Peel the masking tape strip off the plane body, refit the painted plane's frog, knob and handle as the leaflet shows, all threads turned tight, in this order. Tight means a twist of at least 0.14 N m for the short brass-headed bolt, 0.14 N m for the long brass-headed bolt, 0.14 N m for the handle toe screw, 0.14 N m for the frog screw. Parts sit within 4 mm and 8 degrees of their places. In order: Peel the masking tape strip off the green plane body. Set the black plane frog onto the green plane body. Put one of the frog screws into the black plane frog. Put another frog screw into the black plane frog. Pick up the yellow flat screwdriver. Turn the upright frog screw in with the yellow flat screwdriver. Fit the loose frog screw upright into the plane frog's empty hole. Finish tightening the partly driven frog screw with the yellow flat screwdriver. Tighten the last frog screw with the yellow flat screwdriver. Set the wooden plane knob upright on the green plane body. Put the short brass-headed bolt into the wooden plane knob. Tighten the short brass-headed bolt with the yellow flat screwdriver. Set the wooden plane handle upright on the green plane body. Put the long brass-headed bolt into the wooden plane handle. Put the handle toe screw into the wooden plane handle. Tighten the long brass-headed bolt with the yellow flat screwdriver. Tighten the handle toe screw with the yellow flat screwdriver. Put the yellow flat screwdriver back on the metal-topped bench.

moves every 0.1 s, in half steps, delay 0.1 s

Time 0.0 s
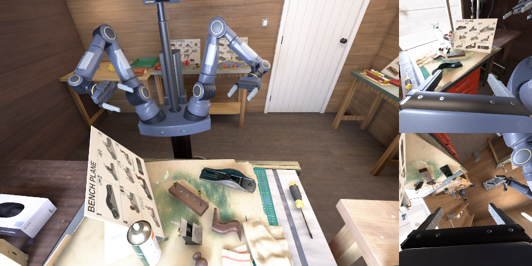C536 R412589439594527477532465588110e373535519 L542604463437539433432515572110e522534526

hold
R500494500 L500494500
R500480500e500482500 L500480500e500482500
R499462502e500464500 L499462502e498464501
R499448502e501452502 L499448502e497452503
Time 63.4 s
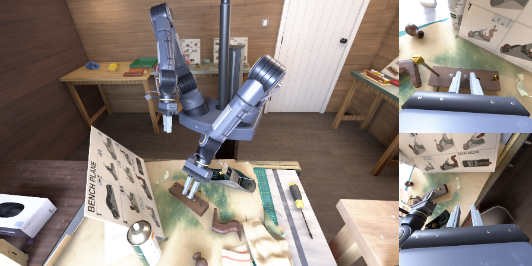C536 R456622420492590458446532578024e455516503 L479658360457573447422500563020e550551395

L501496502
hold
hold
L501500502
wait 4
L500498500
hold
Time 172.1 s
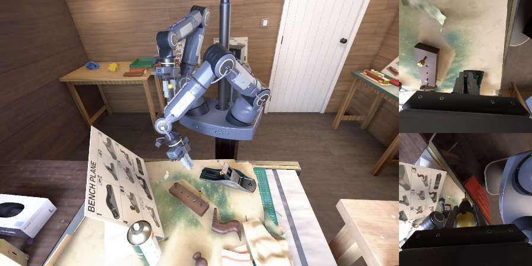C536 R460591447495597475555523580032e498521531 L482651392535592484539501592009e517544418

hold
hold
hold
L518478497502500506500
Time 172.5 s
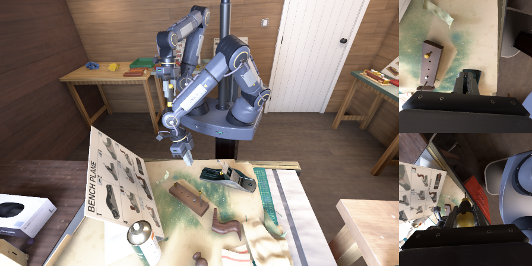C536 R460591447495597475555523580032e498521530 L482646392524597491535500594009e525540416

L536454494506500515500
L549430488512500534500
L556420485521500550500
L564422483527500563500
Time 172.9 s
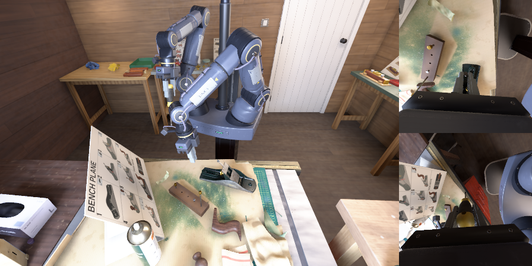C536 R460591447495597475555523580032e498521531 L487638391513599495535500594009e538533416

L570432481529500569500
L573456480527500569500
L581474476527498569500e619504515
L590490473526498565500e589516505
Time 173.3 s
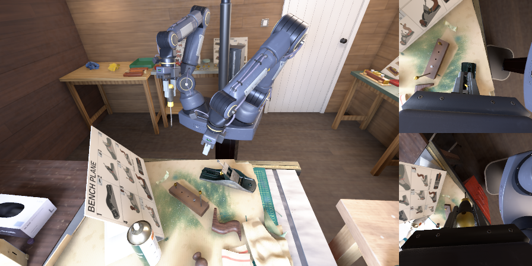C536 R461591447495597475555523580032e498521530 L501625388467594512535500594009e574527419

L591500471522500560500e575530486
L582530474515500544500
L565564479509500522500
L536582489
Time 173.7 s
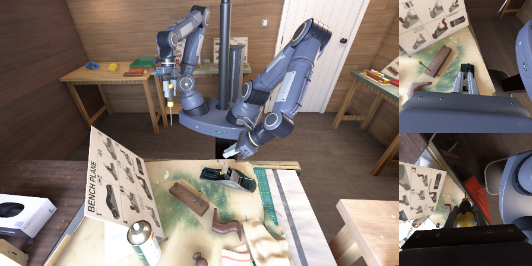C536 R461591447495597475555523580032e498521530 L520626382433570523534501594009e590532417

L512582497
L497568503
L493554506
L495532506
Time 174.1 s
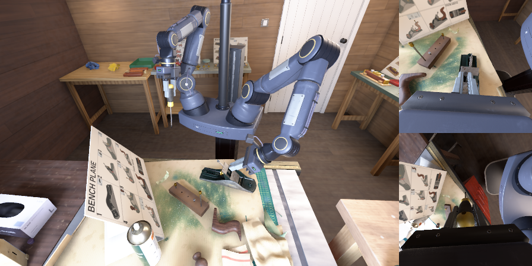C536 R461591447495597475555523580032e498521530 L524642380431567525534500594009e593542407

hold
hold
hold
hold
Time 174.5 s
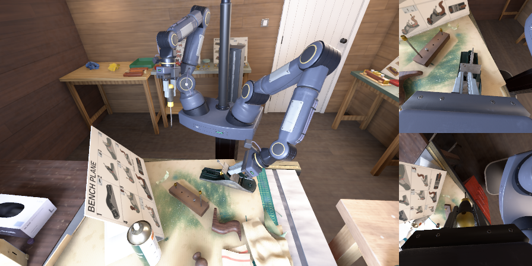C536 R461591447495597475555523580032e498521530 L524647381431568525534500594009e593545405

hold
L497498503
hold
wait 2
L499508502501500502500
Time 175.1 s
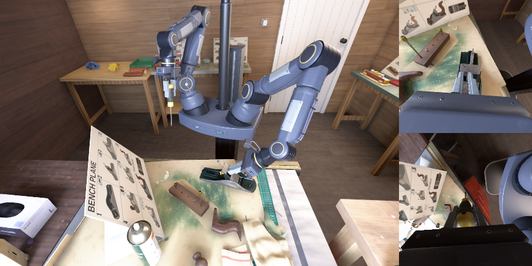C536 R461591447495597475555523580032e498521530 L523647381431568525534500594009e592545405

L497516503501500504500
L496518501
L498512501
L499506502
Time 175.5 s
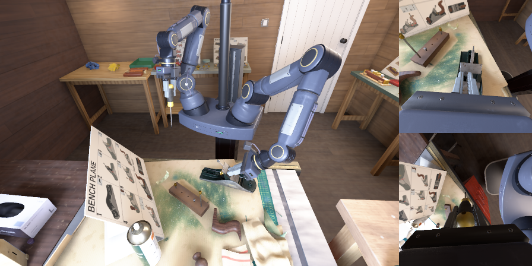C536 R461591447495597475555523580032e498521530 L523649381430566525534500594009e593547403

hold
hold
hold
L499500502
L499502502
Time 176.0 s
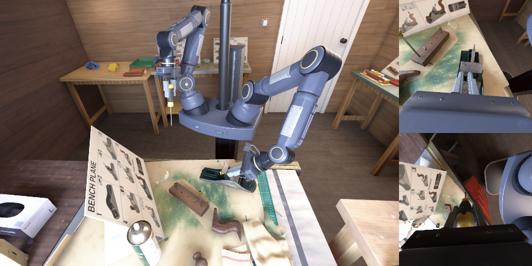C536 R461591447495597475555523580032e498521530 L523650381430566525534500594009e593548402

L499502502
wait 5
L501498502
hold
hold
hold
L499500502
hold
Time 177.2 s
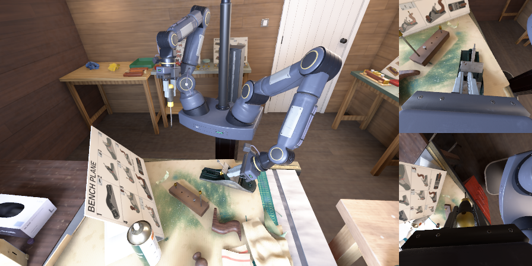C536 R461591447495597475555523580032e498521530 L523651381430567525534500594009e593548402

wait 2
L501498504500500500540
L501498504500500500540
L499498502500500500540
L499498502498500501540
L499498502498500501540
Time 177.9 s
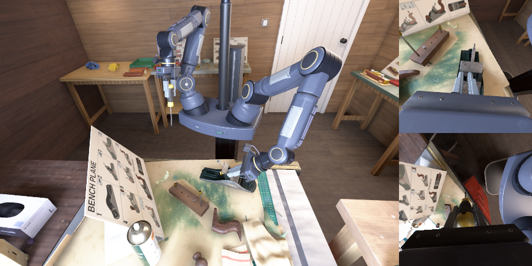C536 R461591447495597475555523580032e498521530 L523651381430566525534500594009e593549402

L501498502500500500540
L501498502500500500540
L501498502500500500540
L499498502500500500531
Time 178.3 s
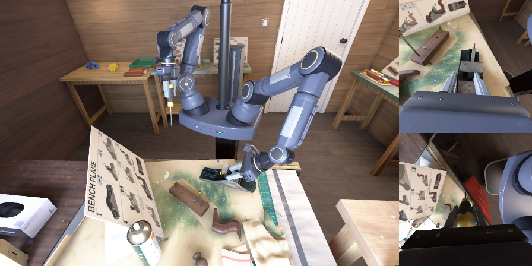C536 R461591447495597475555523580032e498521530 L523651381430566525534500594048e593549402

hold
hold
hold
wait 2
R530498474502474499500e500494477 L518486497501500502500
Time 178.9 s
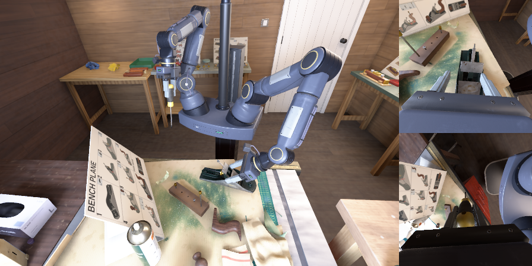C536 R461591447495597475555523580032e498521530 L523651381430566525534500594072e593549402

R561496446506446498500e494488452 L537476491502500506460
R583496427510424499500e465476437 L549486490503500510460
R587496422511410501500e451476427 L547506497506500513460
R586494423509400502500e457480417 L542520500505500511500
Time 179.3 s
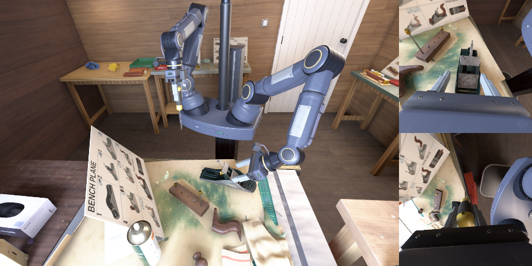C536 R473591436503598481520518596032e496518522 L530648379426563526534501594065e596548404

R586494424509394503500e478490404 L540526503503500510473
R585494427508394506500e500500400 L526516503502500506500
R581498428508392506500e516512399
R579502429507392508500e526522398
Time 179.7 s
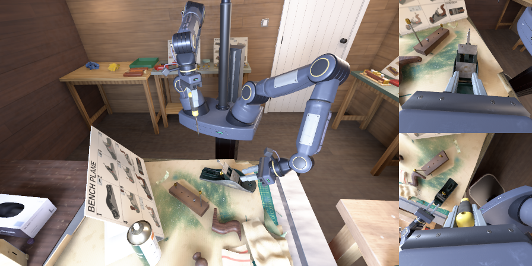C536 R491590420509599493448510585032e492516503 L537653379423557527534500594031e602554402

R578510425505394509500e531530401
R582522419501396510500e538538401
R582534419499404511500
R582542419498424509500
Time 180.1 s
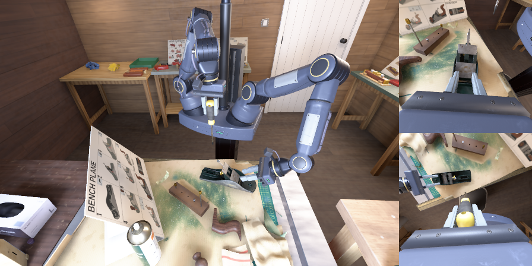C536 R508593404503600502404503527032e499522483 L537652379423558528534500594031e602554403

R574544426497450505500
R564542435498474501500
R554534449498490499500
R531518470
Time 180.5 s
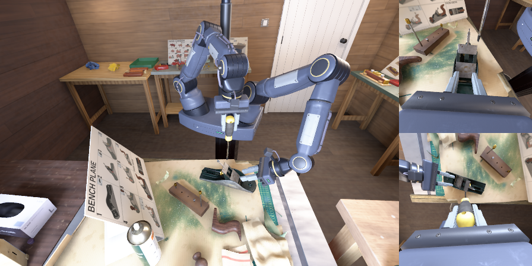C536 R523602389499600502400499496032e506533466 L537653379423558528534500594031e602554403

R510506491
hold
hold
R501500502500460500500
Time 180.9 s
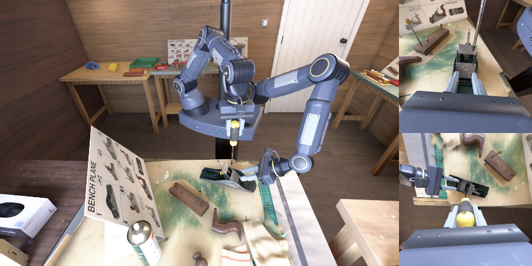C536 R526604387500600501400500496032e508536462 L537652379423558528534500594031e602554403

R501504502501420502500e491500492 L501500502
R498504501500400500500
R499504502500398500500
R499504502500400500500
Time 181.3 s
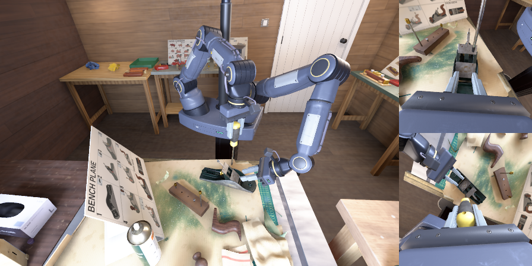C536 R526605386499600501417500445032e506536461 L537653379423557528534500594031e602554402

R499506502498400501500e481498493
R499506502500400500500
R499504502500404500500
R499502502500438500500
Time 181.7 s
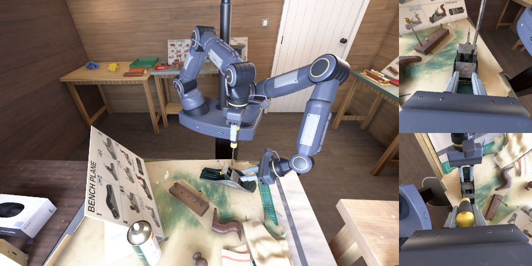C536 R526606386498600500473500404032e502535460 L537653379423557528534500594031e602554403

R499500502499476498500
hold
hold
R499500504498460501500
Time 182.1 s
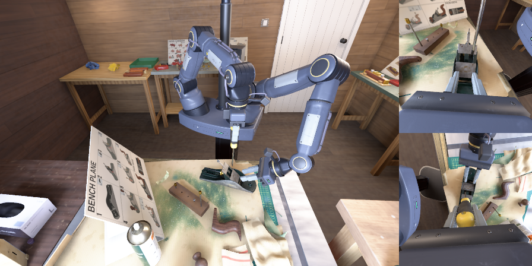C536 R526607386499600500492500400032e499534459 L537653379423557528534500594031e602554403

R501504504498420501500e488500495
R501506504500400500500
R499506504500400500500
R499504502500400500500
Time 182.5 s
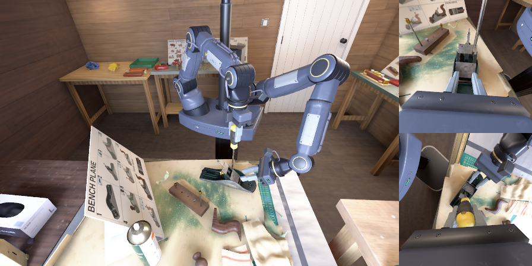C536 R527608386499600499545500411032e497534458 L537653379423557528534500594031e602554403

R501504502500398500500
R501506504500398500500e480502487
R499506504499404498500
R499502504499438498500
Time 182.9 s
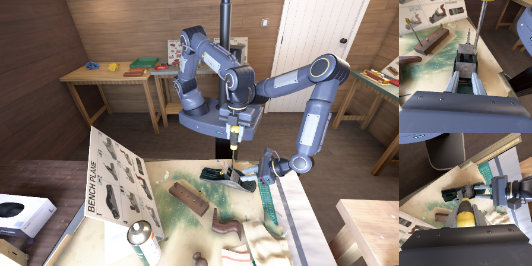C536 R527609386500600499592500462032e491534456 L537653379423557528534500594031e602554403

hold
hold
hold
R489514505
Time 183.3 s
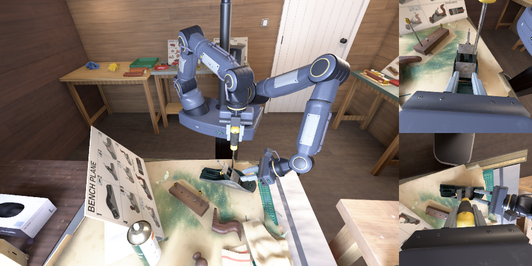C536 R527610387501600499598499480032e489534455 L537653379423557528534500594031e602554402

R479534508498500501500
R483548505
R493546504
R499532504
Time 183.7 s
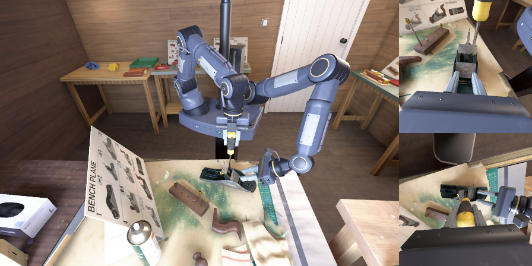C536 R524617387501600498598499480032e488534454 L537653379423558528534500594031e602554402

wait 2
R499498502
hold
R499502502
R499502502
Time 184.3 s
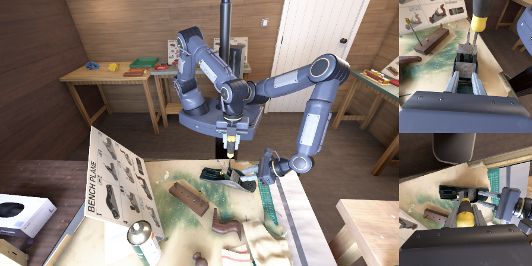C536 R524620387501600498598499480032e488535453 L537653379423557528534500594031e602554402

R499504502
R499504502
R499498502
hold
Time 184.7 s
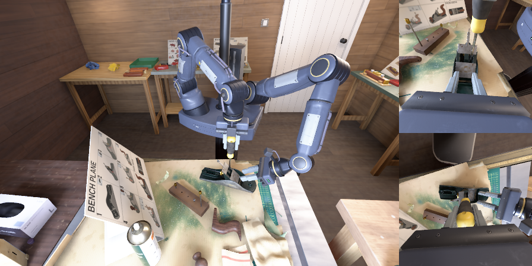C536 R524621387501600498598499480032e488535453 L537653379423557528534500594031e602554402

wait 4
R501500504500502500500
R504500505
hold
hold
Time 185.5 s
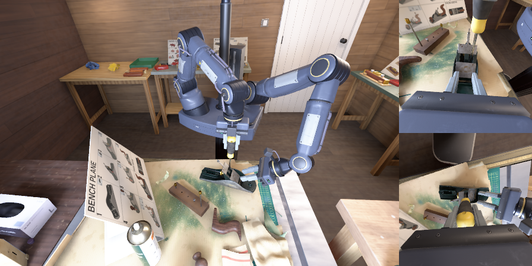C536 R524621387500600498598500479032e489535453 L537653379423557528534500594031e602554402

hold
R501500504499546498500
R501500504499592498500
R501500504499614498500
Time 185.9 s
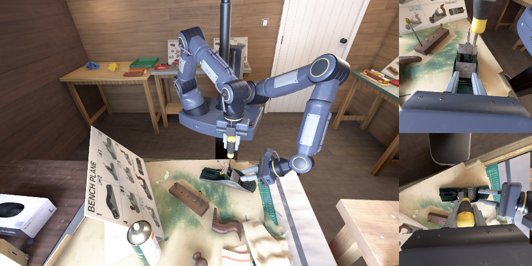C536 R524621387499600498591500459032e490535454 L537653379423557528534500594031e602554402

R501500502501616498500e538504510
R499500502501616498500
R499502502500616500500
R499502504500616500500
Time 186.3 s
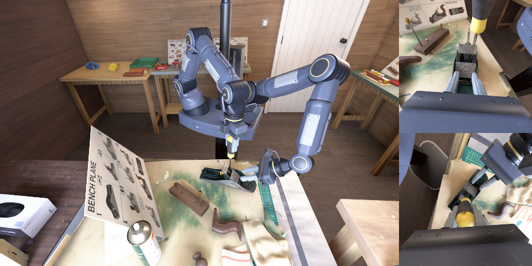C536 R524621387499600499531499405032e497535456 L537653379423557528534500594031e602554402

R499500504500616500500
R499502504500616500500e538510508
R499502504500614500500
R499502504500618500500
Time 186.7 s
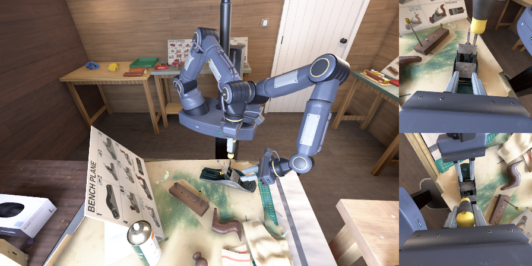C536 R524621387498600500450499413032e503536459 L537653379423557528534500594031e602554402

R497502505500614500500
R497502505502616499500e535518504
R499502504502618499500
R499502504502616499500
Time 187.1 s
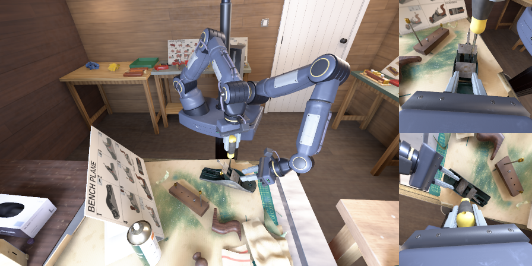C536 R524621387499600501403500477032e510538461 L537653379423558528534500594031e602554402

R499502504500618500500
R497502505500618500500e533518505
R499502504502616501500
R499502504502616499500
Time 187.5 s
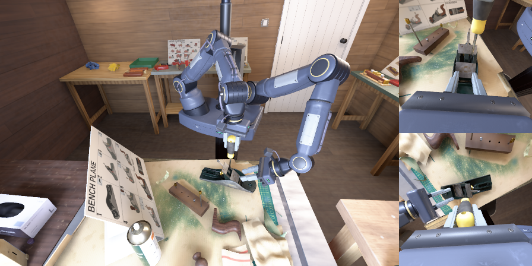C536 R524621387501600501418500557032e516541462 L537653379423557528534500594031e602554402

R499502502500616500500
R497502503500618500500e533524505
R499502502501616502500
R499502502501618502500
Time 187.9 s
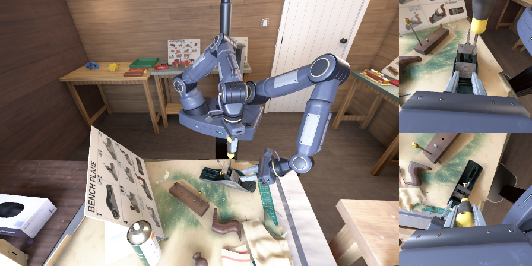C536 R525621387502600501486499599032e522545464 L537653379423557528534500594031e602554402

R499502502501618502500
R497502503500616500500e528526504
R497502503501608502500
R499502504501572502500
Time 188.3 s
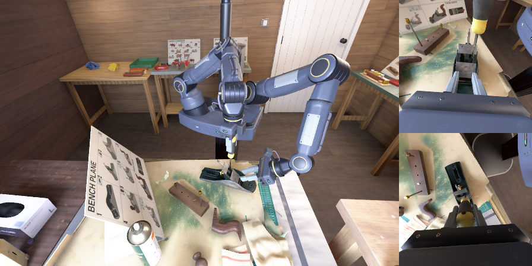C536 R525621387503600500564499577032e527549465 L537653379423557528534500594031e602554402

hold
R497502503
hold
R497502503501500502500
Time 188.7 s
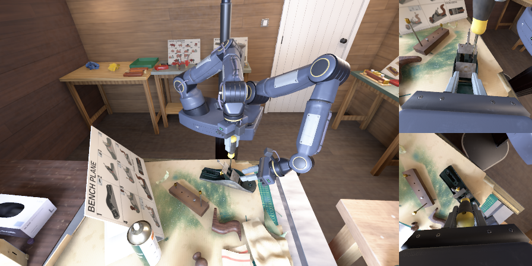C536 R525621387502600499579499561032e529551466 L537653379423557528534500594031e602554402

R497498505
R497494503501492502500
R496494499504460501500
R496496495506424500500
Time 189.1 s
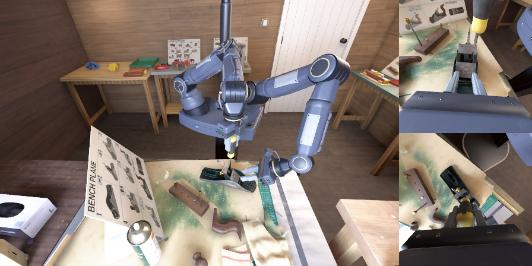C536 R525621387501600500576499565032e529551466 L537653379423557528534500594031e602554402

R498498492508406500500e474500470
R502498493508402498500e477504473
R505500494508402500500
R505500496506410500500
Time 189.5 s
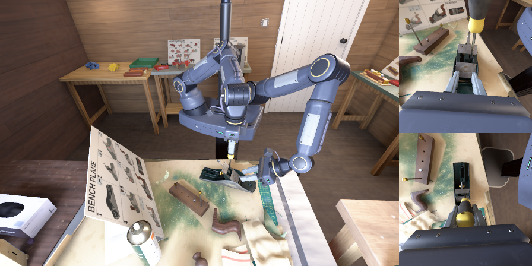C536 R525621385499600506520494598032e524550460 L537653379423557528534500594031e602554402

R504500499504442499500
hold
R499498504500496500500
hold
